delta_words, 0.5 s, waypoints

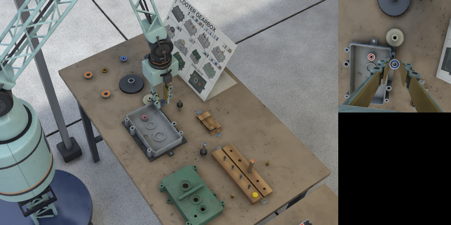R -30 1459 1171, 1 100 1, 84 -2 55, 31. Camera 1547, 0 80 60, 100 0 0

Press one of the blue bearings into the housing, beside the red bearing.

R left 45 down 17 near 78 tipleft 1 close 10
